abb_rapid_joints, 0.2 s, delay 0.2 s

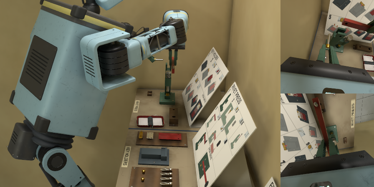R joints 120 -10 -99 48 -78 87 4, 565 80 221, 2 0 -100, -80 60 -2, 12. L joints 85 64 -65 112 -109 50 -169, 565 254 196, 56 -42 -71, -60 -80 0, 12. Torso joints 442. Base. Camera -608 -1431 781, 51 78 -35, 84 -54 1
T_ROB_R: MoveAbsJ [120.5,-10.4,-99.5,48.0,-77.8,87.0,4.1], vmax, fine, tool0;
T_ROB_R: g_MoveTo 11.7;
T_ROB_L: MoveAbsJ [84.6,63.8,-65.1,111.9,-108.7,49.7,-169.1], vmax, fine, tool0;
T_ROB_L: g_MoveTo 12.5;
Set_torso [442.1];
Set_base [0.0,0.0,0.0];

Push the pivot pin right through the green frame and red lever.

T_ROB_R: MoveAbsJ [120.3,-11.3,-99.4,47.6,-77.6,87.4,4.6], vmax, fine, tool0;
T_ROB_R: g_MoveTo 0.0;
T_ROB_L: MoveAbsJ [84.1,63.9,-65.3,113.2,-110.2,49.6,-167.5], vmax, fine, tool0;
T_ROB_L: g_MoveTo 0.0;
Set_base [0.1,0.0,0.0];
